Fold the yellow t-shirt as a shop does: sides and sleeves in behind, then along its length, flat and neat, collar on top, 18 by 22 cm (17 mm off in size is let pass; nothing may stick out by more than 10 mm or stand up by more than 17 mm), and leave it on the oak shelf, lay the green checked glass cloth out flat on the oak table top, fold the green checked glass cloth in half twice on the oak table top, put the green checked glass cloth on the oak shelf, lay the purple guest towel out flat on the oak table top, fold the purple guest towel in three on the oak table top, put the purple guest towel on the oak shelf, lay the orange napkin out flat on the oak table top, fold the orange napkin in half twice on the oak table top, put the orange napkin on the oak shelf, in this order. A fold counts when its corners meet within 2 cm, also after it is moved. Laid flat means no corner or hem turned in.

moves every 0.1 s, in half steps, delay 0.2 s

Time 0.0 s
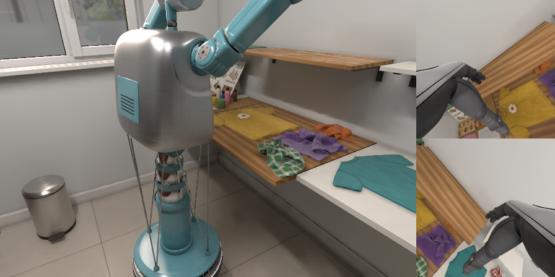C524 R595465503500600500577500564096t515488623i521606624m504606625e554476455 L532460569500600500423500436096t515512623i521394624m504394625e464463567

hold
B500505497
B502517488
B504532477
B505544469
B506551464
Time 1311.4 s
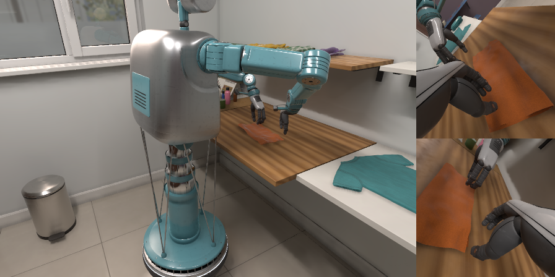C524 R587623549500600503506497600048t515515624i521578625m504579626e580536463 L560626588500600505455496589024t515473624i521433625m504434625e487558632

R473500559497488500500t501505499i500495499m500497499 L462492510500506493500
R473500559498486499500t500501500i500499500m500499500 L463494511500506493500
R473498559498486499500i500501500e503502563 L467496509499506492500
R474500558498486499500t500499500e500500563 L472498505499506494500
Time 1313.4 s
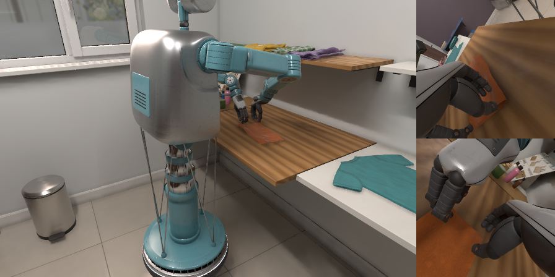C524 R563627598503600497468503595040t515519624i521574625m504574625e575545513 L541626592516599502467504594023t515473624i521434625m504434625e467560645

hold
hold
Lt500505500i500494500m500494500
R500502500 L500502500498500499500t500506500
R500506500 L500506500497500500500
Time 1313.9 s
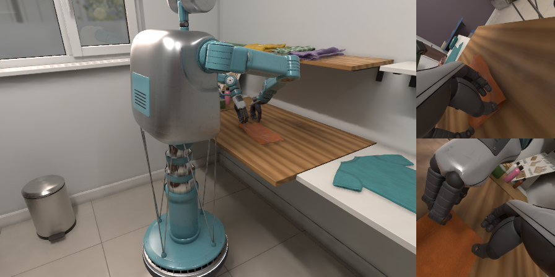C524 R562627598503600497468503595040t515519624i521574625m504574625e574545514 L541627592516599502467504595024t515473624i521434625m504434625e467560645

R500508500 L499508502494500501500i500498500
R500510500 L499508502493502503500
R500512500 L499510502494502501500
R500512500 L500510500494500501500
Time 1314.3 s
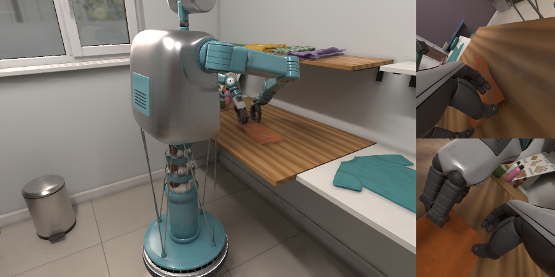C524 R562628598503600497468503595040t515519624i521574625m504574625e574546514 L541628592515599499468506594035t515478624i521428625m504428625e467561645

R500510500 L500512500
R500510500 L500512500
R500510500 L500510500
R500508500 L500508500
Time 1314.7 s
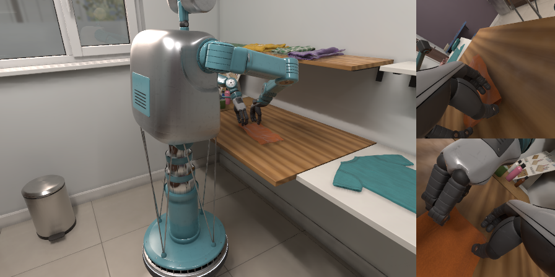C524 R562631598503600497468503595040t515519624i521574625m504574625e574548515 L541630592514599495468509594035t515479624i521428625m504428625e466563644

R499506502 L500506500
R499506502 L500504500
R500504500 L500504500
hold
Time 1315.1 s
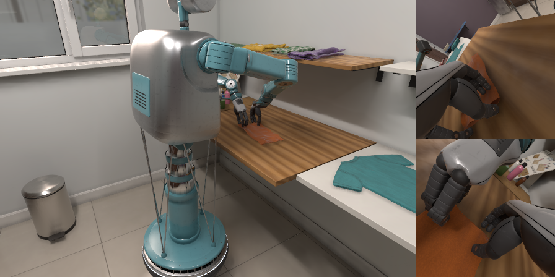C524 R562632598503600497468503595040t515519624i521574625m504574625e573549515 L541632592514599496468509594035t515479624i521428625m504428625e466564643

hold
hold
R501502496t500505500i500496500m500495500 Lt500494500i500505500m500505500
R502502494 L500500497
R503502492i500495500m500495500 L501500496t500494500i500505500m500505500e504494501
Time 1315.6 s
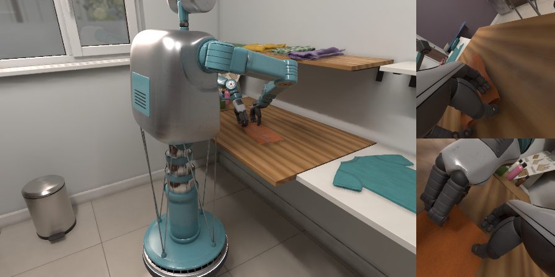C524 R562633598503600498468503595039t515519624i521574625m504574625e573549515 L541632592514599496468509594035t515479624i521428625m504428625e467564643

R503502492t500504500i500495500m500495500 Lt500495500i500505500m500505500
R503502492m500495500 L502500497t500496500i500505500m500505500
R502502494t500503500i500495500m500494500 L502500497t500496500i500505500m500505500
R503502495t500503500i500495500m500494500 L502500497t500496500i500505500m500506500
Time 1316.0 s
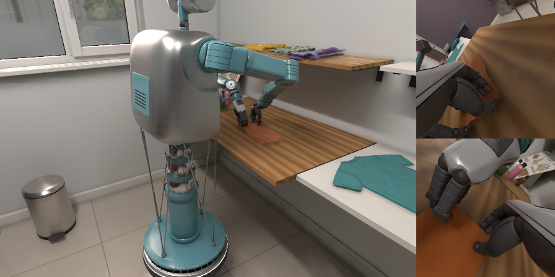C524 R562633597502600498468503595028t515525624i521569625m504567626e574549514 L541632591514599496468509594021t515471625i521435625m504435626e467563643

R505502493t500504500i500495500m500494500 L502500497t500495500i500505500m500506500
R503502492i500495500m500494500 L502500494t500495500i500506500m500506500
R502502494t500504500i500495500m500494500 Lt500495500i500506500m500506500
R502502494t500504500i500494500m500494499 L502498497t500495500i500506500m500506500
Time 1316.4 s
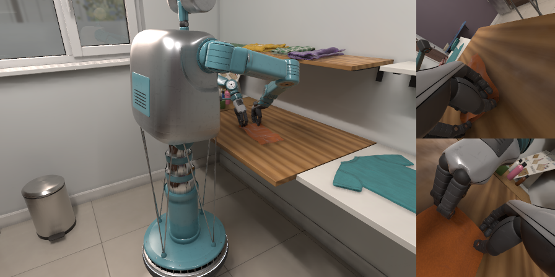C524 R563632596502600498468503595019t516528624i521564626m504560626e574549513 L541632591514599496468509594010t515466625i521441626m504442626e468564643

R503502492t499504500i500494500m500494499 L502498497t500495500i500506500m500506500
R503504492t499504500i500494500m500494500 L501500496t500495500i500506499m500506500
R503504492t500505500i500493500m500495500 L501502496t500493499i500507498m500505499
Rt500505500i500493500m500494500 Lt500492499
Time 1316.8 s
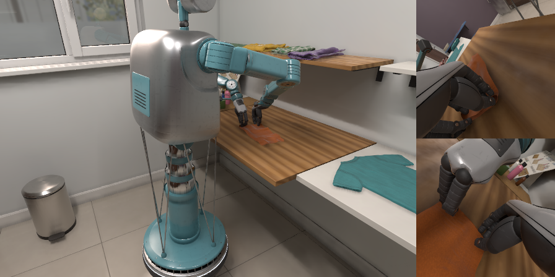C524 R563632595502600498468503595009t515532624i521558626m504554625e575549511 L542632590514599496468509594000t515462625i521447626m504449626e468564642

R502504497t500505500i500492499m500495499 Lt501491497i499507498m500503499
Rt500505500i500492498 Lt504477490i498516493m501507496
Rt500506500 Lt506465482i496525488m501512493
Rt500507500 Lt507463479i495526486m501513492
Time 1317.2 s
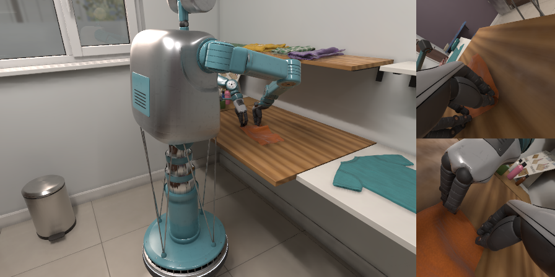C524 R563632594502600498468503595000t515536625i521552626m504549626e575549511 L542632589514599496468509594000t513460625i522449626m504452626e468564642

Rt500509499 Lt506467481i493521489
Rt499510499 Li495523487
Rt500512496i499493498m501495498
Rt502526488i497484492m501490494
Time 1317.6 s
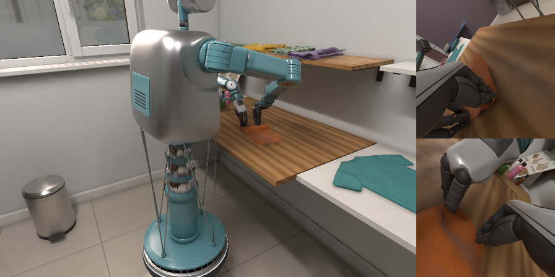C524 R563632594503600497468503595000t516538626i522549625m504549627e575548511 L542632589514599496468509594000t513452622i522453625m504453625e468564642

Rt505540479i496476487m502485491
Rt506542478i495475486m502485491
Rt507536481
Ri496478487 Lt508470482
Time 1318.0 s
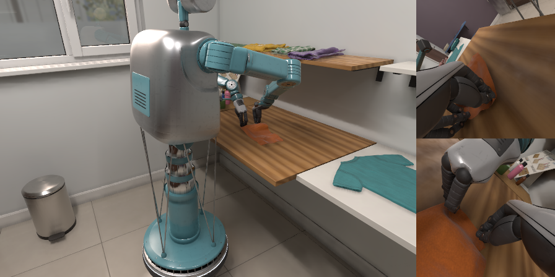C524 R564633594503600497468503595000t513548623i522545624m503547625e575548511 L542632589514599496468509594000t512451622i522453624m504451626e468564642

hold
Rt507534480
R500500500 L500500500
R500498500 L500496500
R501492498 L501492498
R501488498 L501488498
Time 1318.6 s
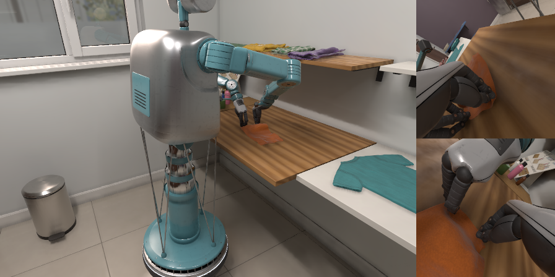C524 R563633594503600497468503595000t513549623i521545624m504547625e575549511 L542632589514599496468509594000t512451622i522453624m504451626e468564642

R501484498 L501484498
R501482498 L501484498
R501482498e506480499 L501484496
R500482497 L501482496
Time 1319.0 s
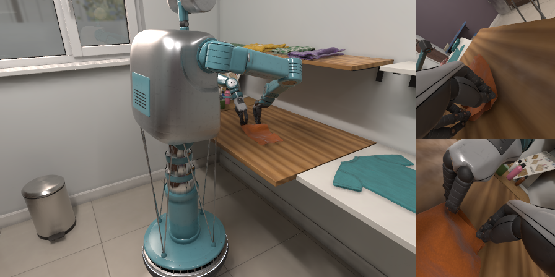C524 R564630593503600497468503595000t513549623i521545624m504547625e576547510 L542629589514599496468509594000t512451622i522453624m504451626e468563643

R501484498 L501484498
R502486497 L501486498
R501490498t502494501i500505502m501503500 L501490498
R500494500
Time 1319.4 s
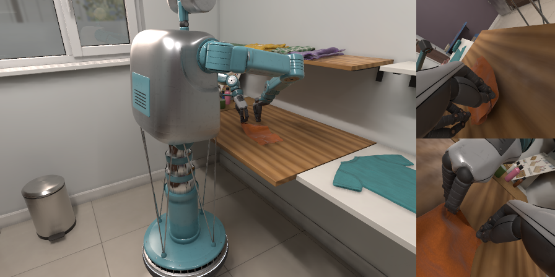C524 R564626593503600497468503595000t513549623i521545624m504547625e577543509 L542625588514599496468509594000t512451622i522453624m504451626e469561644

Ri500504501m500503500
L500500500
Rt501498500i501500500
Rt501498500i501502501
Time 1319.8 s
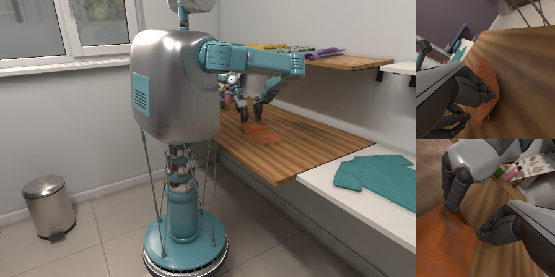C524 R564625593503600497468503595000t513547623i522549625m504550625e577542509 L542624588514599496468509594000t512451622i522453624m504451626e469560644

Rt501496500i501503501m499502501
Rt500496500i501503501
hold
Rt500498500i501501500
Rt500493501i501505501m499505501
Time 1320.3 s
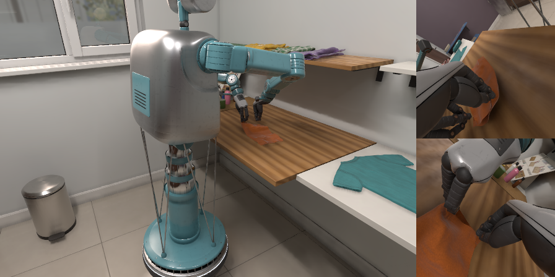C524 R564625593503600497468503595000t513546622i523549625m503550626e577542509 L542624588514599496468509594000t512451622i522453624m504451626e469560644

Rt500483502i501515502m499513501 L500502503
R500498503t500476501i501521501m499523501 L499506504
Ri501517500m500517499 L501508506
R499498504t501490500i499510499m502509499 L500510507
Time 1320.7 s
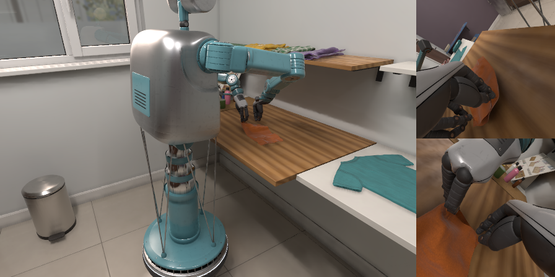C524 R564625593503600497468503595003t513538623i524556627m502556627e577543509 L542625588514599496468509594000t512451622i522453624m504451626e469560644

R499496504i498504499m502502499 L501510508
R501496506 L501510508
R501496506t501500500i498500499 L501510508
R500498507500504500500m500500499 L500510507
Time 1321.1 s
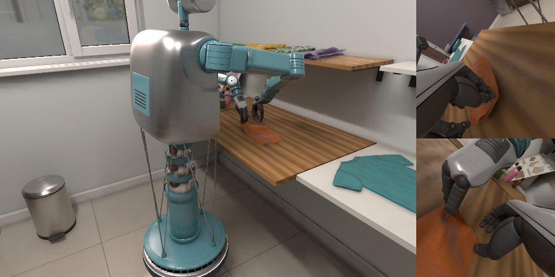C524 R564625594503600497468503595037t513520624i524573626m503573626e577542510 L542627590514599496468509594000t512451622i522453624m504451626e468561644

R499498509502508501500 L500510507
R500500510503512500500t501501501i499500500m501499499 L499512509
R499500512504516501500 L499512509
R499500512504516501500 L498510506
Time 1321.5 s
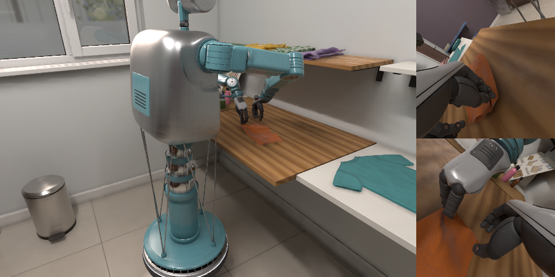C524 R564624595502600498470503595037t514521624i522572625m503573625e577542511 L542629591514599496468509594000t512451622i522453624m504451626e468563643

R498500510502512501500 L498508506
R497500508502508501500 L499506504
R499500504
R500500503500502500500
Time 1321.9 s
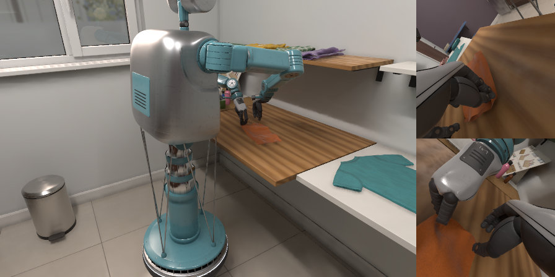C524 R564624598502600500481500598036t515521625i521573625m504572625e576540512 L542631593514599496468509594000t512451622i522453624m504451626e467564643

hold
R500500500
hold
hold
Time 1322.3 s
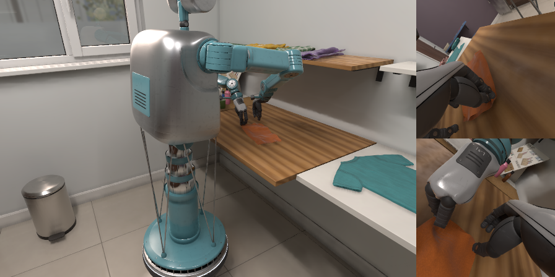C524 R563624598502600500483500599036t515521625i521573625m504572625e576540513 L542631593514599496468509594000t512451622i522453624m504451626e467564643

R500500500502500501500
R497500500504498505500
R494500498505498511500
R493500500505498513500e502514487
R492498501507496515500
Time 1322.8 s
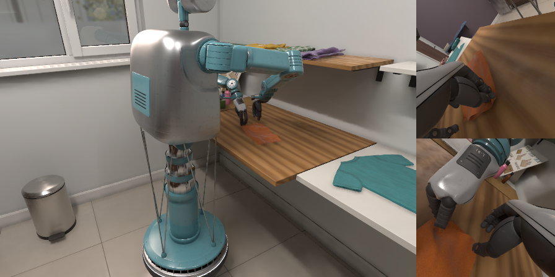C524 R563624599499600502482498598036t515521625i521573625m504572625e576541512 L542631593514599496468509594000t512451622i522453624m504451626e467564643

R490498500509496516500
R491500499507496517500
R491500499506496516500
R490504500507498515500
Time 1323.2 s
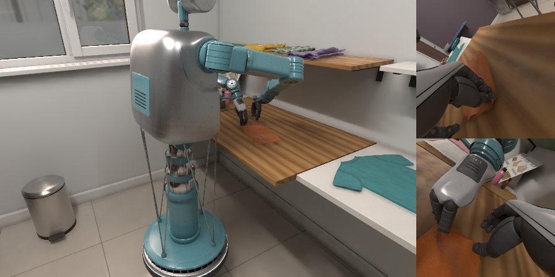C524 R561624599488599507480491598036t515521625i521572625m504572625e576546509 L542631593514599496468509594000t512451622i522453624m504451626e467564643

R490510500506498512500
R488516499505498511500
R488518499503498509500
R492518501501500508500
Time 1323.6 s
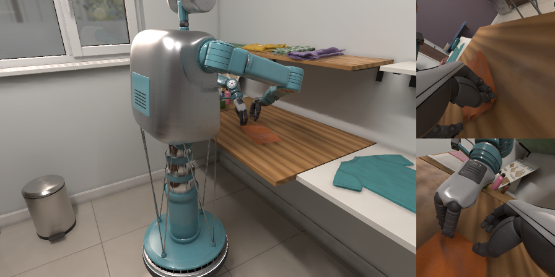C524 R558625599478597511480485597036t515521625i521572625m504572625e575554505 L542631593514599496468509594000t512451622i522453624m504451626e467564643

R494518501
R499516502
R503514502
R507510505501500498500
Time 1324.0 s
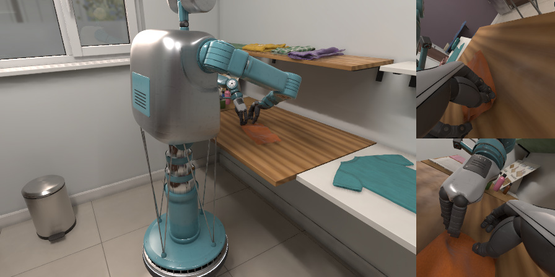C524 R556629599473596512480483596036t515521625i521572625m504572625e573560505 L542631593514599496468509594000t512451622i522453624m504451626e467564643

R509506504501500496500
R509502504501500496500
R511500505502502494500
R513500506502502494500
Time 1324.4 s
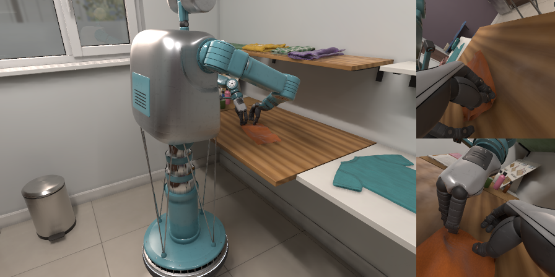C524 R558631600475596512480483596036t515521625i521572625m504572625e572561506 L542631593514599496468509594000t512451622i522453624m504451626e467564643

R514500505502500494500
R512500504501500496500
R512500504501502496500e504490505
R511500505502502494500
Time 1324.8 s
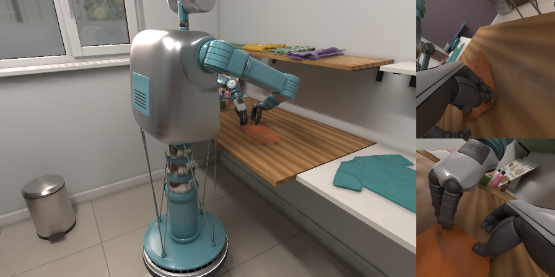C524 R561631601479597513480482596036t515521625i521572625m504572625e572561506 L542631593514599496468509594000t512451622i522453624m504451626e467564643

R512500504500500493500
R512500504500500493500
R512500504502502494500
R511502505502502494500
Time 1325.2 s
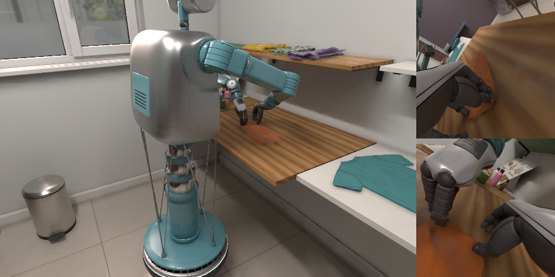C524 R563631602483598514480483596036t515521625i521572625m504572625e572559507 L542631593514599496468509594000t512451622i522453624m504451626e467564643

R513500506502502494500
R513500506502500494500
R511500505501500496500
R509500504499502494500
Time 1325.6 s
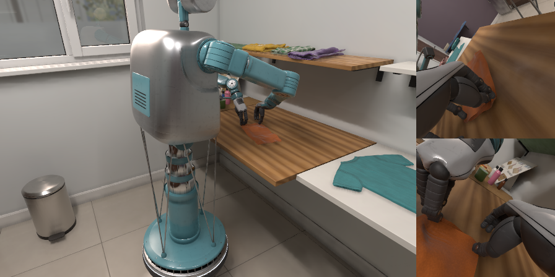C524 R566631603488598515480482596036t515521625i521572625m504572625e572559508 L542631593514599496468509594000t512451622i522453624m504451626e467564643

R511496505500502493500
R511492505500500493500
R510490502497500493500
R507490500497502493500
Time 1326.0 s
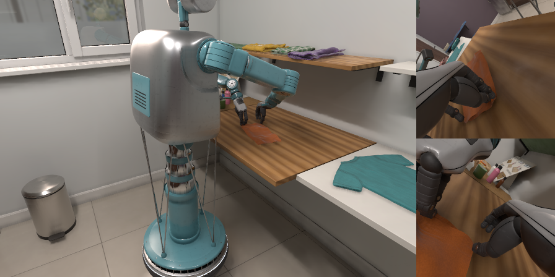C524 R569630604492598516480483597036t515521625i521572625m504572625e572557509 L542631593514599496468509594000t512451622i522453624m504451626e467564643

R506488499497502493500
R503486492495500494500
R500484490493500495500
R498486486492500497500
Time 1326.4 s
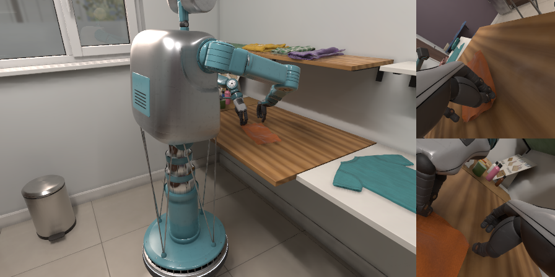C524 R570628604497599513480486597036t515521625i521572625m504572625e574553510 L542631593514599496468509594000t512451622i522453624m504451626e467564643

R496488485492500497500e509466501
R496490488e506472502
R497494493497500498500
hold
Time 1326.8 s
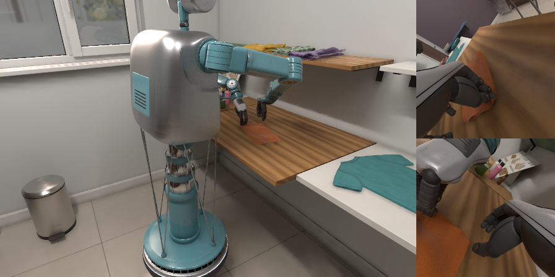C524 R570625601500600508480492598036t515521625i521572625m504572625e576546510 L542631593514599496468509594000t512451622i522453624m504451626e467564643

hold
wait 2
Rt500497500i500502500m500503500
R498502499t500496500i500504500m500504500
R496504495
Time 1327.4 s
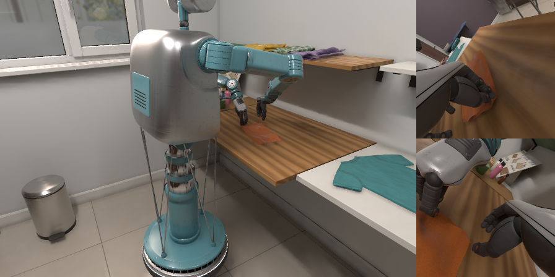C524 R570625600501600507480493598036t515521625i521573625m504572625e576544511 L542631593514599496468509594000t512451622i522453624m504451626e467564643

R491506492498500499500
R490508490
R488510489500498497500
R488510489500498497500
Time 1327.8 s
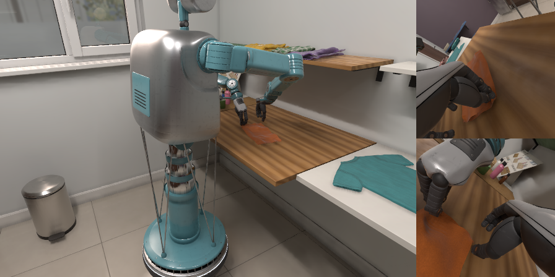C524 R568626599501600507480494598043t515518625i521576626m504576625e576543510 L542631593514599496468509594000t512451622i522453624m504451626e467564643

R488510489497498498500
R488510489
R489510492500500497500
R492510494500500497500e501510496
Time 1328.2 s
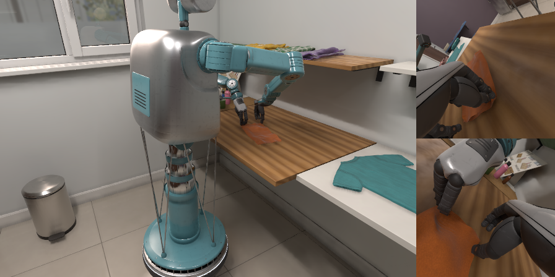C524 R566628596503600505478495597043t515518625i521576626m504576625e577542511 L542631593514599496468509594000t512451622i522453624m504451626e467564643

R493510495e500518493
R498512496
R498510499
R500510500
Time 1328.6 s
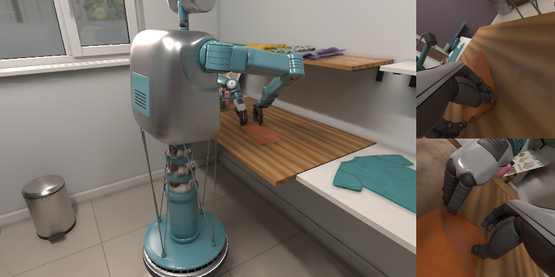C524 R564630595504600505478496597043t515518625i521576626m504576625e577544510 L542631593514599496468509594000t512451622i522453624m504451626e467564643

R500510500
R500510500
R500510500
hold
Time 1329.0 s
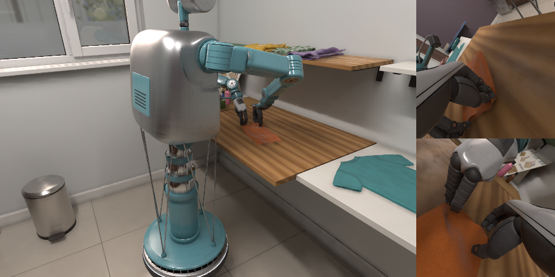C524 R564632595504600505478496597043t515518625i521576626m504576625e576545510 L542631593514599496468509594000t512451622i522453624m504451626e467564643

L502502501
R501510498t501500500
hold
L500500500
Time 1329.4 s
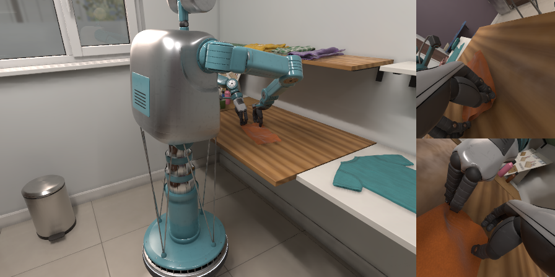C524 R564632595504600505478496597044t515517624i521576626m504576625e576545511 L542631593514599496468509594000t512451622i522453624m504451626e467564643

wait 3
R498508499500500500500
R498510499497500500500
R498510499494500501500
R500510500494500501500t500501500
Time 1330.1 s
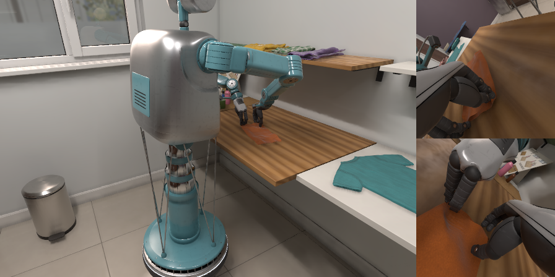C524 R565632595504600504478497598044t515517624i521576626m504576625e576545511 L542631593514599496468509594000t512451622i522453624m504451626e467564643

R500508500494498501500
R501508498
R501508498497500500500
hold
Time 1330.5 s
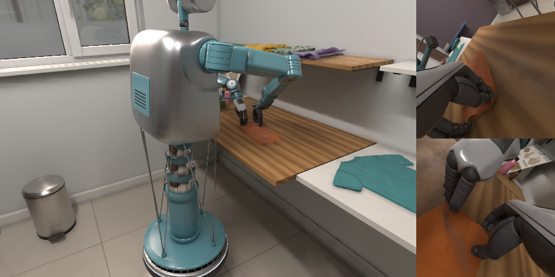C524 R564633595504600500478501597044t515517624i521577625m504576625e575545513 L542631593514599496468509594000t512451622i522453624m504451626e467564643

hold
R501508496t500503500i500497500m500498500
R501508491t500508500i500492500m500492500
R502508490t500504500i500497500m500499500
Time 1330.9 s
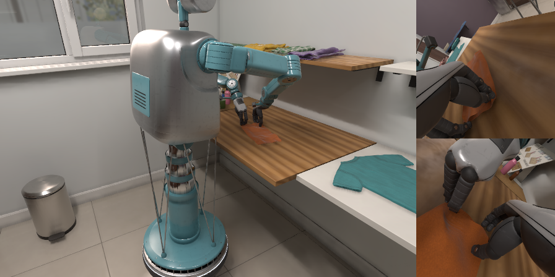C524 R564633596504600500478501597044t515517624i521576625m504576625e575545513 L542631593514599496468509594000t512451622i522453624m504451626e467564643

R502508490t501516497i500489498m500496499
R502510490496500499500t503529491i499480495m500491497
R501508491t504536486i499475492m500487496
R501506491t503527488i499480493m500488496
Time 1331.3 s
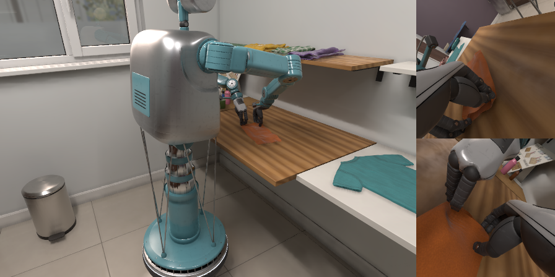C524 R565633594504600499478501597028t515528623i521570625m504571625e575545512 L542631593514599496468509594000t512451622i522453624m504451626e467564643

Rt501513494i500488496m500492498
Rt501507498i500491498m500497500
Rt500502500i500494499m500498501
Rt499499502i500496500m500499501
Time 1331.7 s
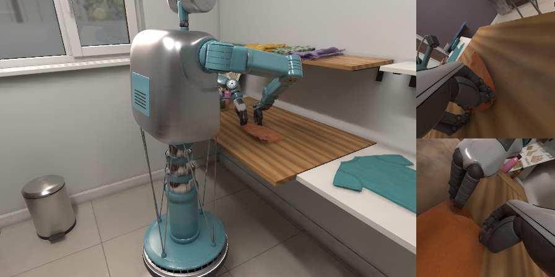C524 R565633593504600498478503597000t517545618i520559622m504561622e576545511 L542631593514599496468509594000t512451622i522453624m504451626e467564643

Rt499496502i500498500m500499501
Rt499495503i501500501m500500501
Rt499495503
Rt499495502i500502501
Ri500502501
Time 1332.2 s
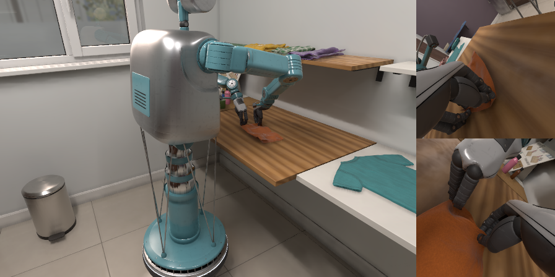C524 R565633593504600498478503597003t516540622i521557623m504560624e576545511 L542631593514599496468509594000t512451622i522453624m504451626e467564643

Rt499495501
Rm500500501
Rt500496502
Ri500503501
Rt500498501i500501501
Rt501509497i500494498m500496498
Rt503522490i499485494m500491496
Rt504531483i499479490m500488494
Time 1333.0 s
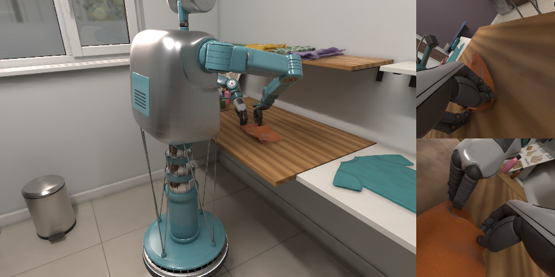C524 R565633593504600498478503597006t515538623i521558624m504560625e576545511 L542631593514599496468509594000t512451622i522453624m504451626e467564643

Rt504528485
R501504498t504528485
Rt504528485i499481491m501490496
Rt504529485i499480491
hold
